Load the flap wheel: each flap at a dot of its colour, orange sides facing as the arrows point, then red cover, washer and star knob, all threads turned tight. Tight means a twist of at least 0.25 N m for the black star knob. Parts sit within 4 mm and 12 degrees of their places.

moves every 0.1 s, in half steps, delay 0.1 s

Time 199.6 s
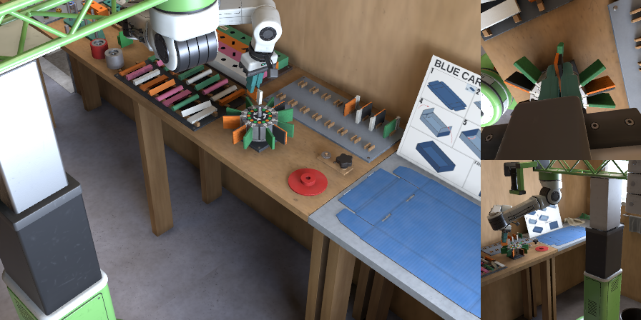C539 R505751638483597516582505557007e434690630

R463512486499478502500e476484493
R483516493
R492516497500496500500
R503510500
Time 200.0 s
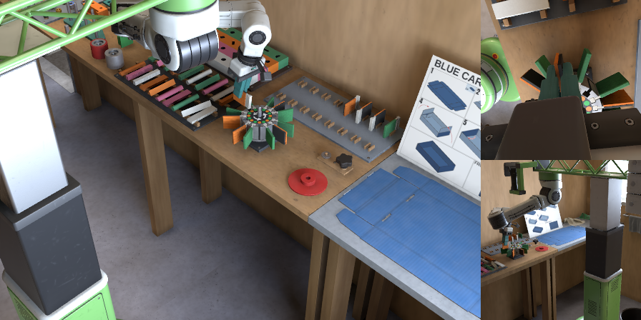C539 R498754635480597513573506568007e428687628

R507506500
R510502500
R508502499
R503506500501500496500
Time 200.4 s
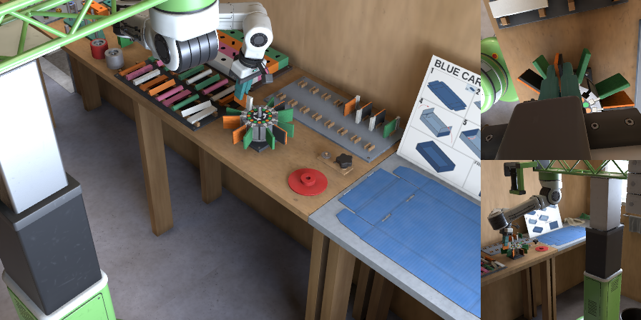C539 R499755635479597513573507568007e429688628

R497510500500500493500
R497508500
R498502499500500497500
R500500500
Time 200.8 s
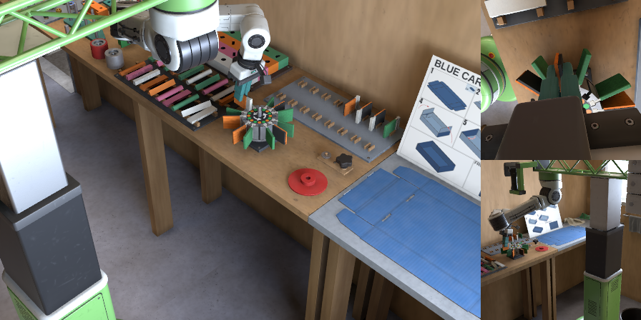C539 R499757635482597513573504568007e427689627

hold
hold
R498514499501500496500
R497528500500500490500
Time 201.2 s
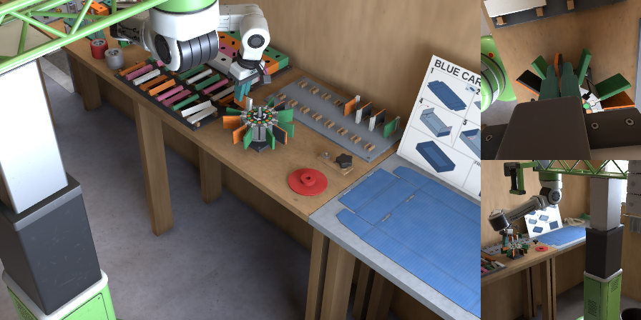C539 R498757635482598513573504568007e427689627

R497538500500500490500
R498538499
R498532499501500498500
R500522500501500498511
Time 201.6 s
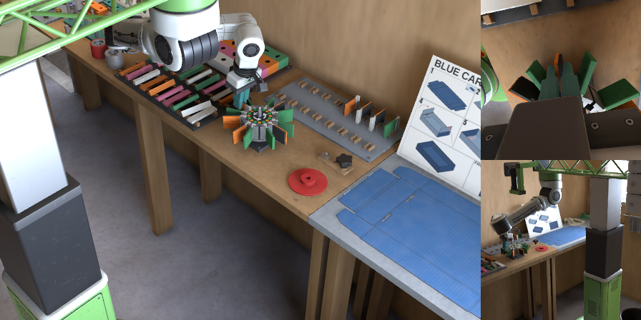C539 R498765635488598513573500568007e424693623

R500510500
hold
R500500500
hold
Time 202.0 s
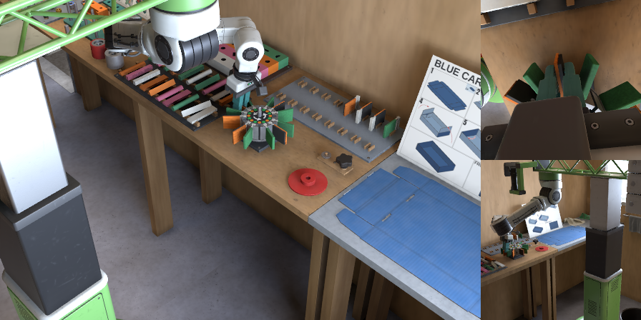C539 R498767635488598513573500568016e423695622

hold
R500496500
R500482500e500484507
R503464500
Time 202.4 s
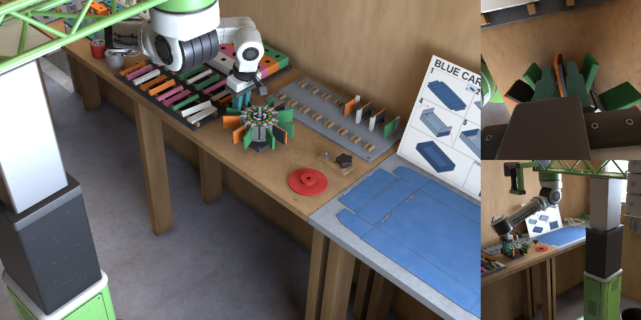C539 R498766635488598513573500568018e423695622

R512456501500506500500
R528460502499516502506
R553476508499530502500
R581492513500544500500
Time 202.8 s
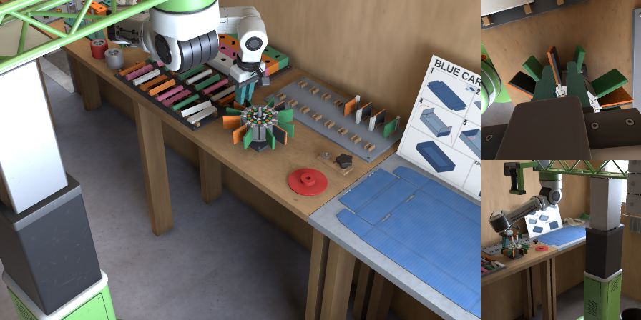C539 R502758636489598514578500562018e425690625

R607500514500558500500e592486547
R627500518500568500500e608482549
R637498518500574500500e617480543
R638498519501574498500e612482532
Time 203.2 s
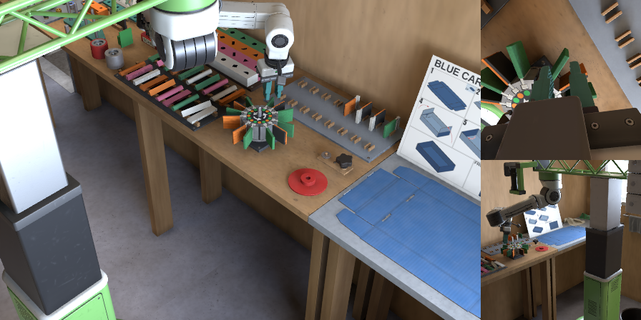C539 R525758639495598517597501523024e444687635

R638498519500574497500e612484522
R638500519498576499500e610486514
R638502516500576500500e611490505
R633506515501572498500e610494496
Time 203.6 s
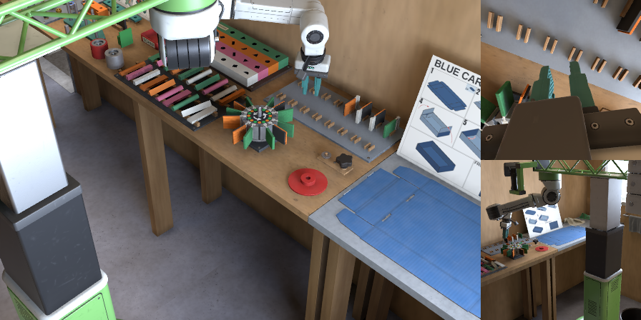C539 R555758643505599516595501469024e468684640

R617518514501564498500
R596532513501552498500
R565536509501536498500
R540530506501522498500
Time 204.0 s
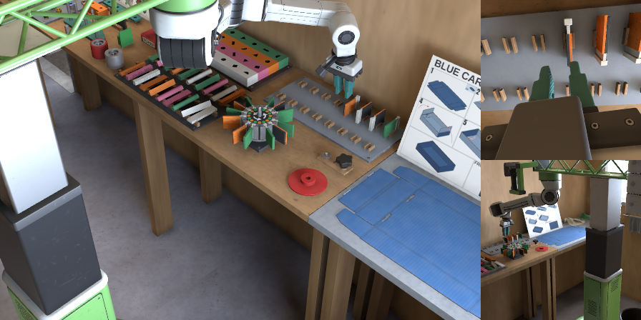C539 R578763646511599513573501432024e489685638

R517516504501512498500
R504506501
hold
hold
hold
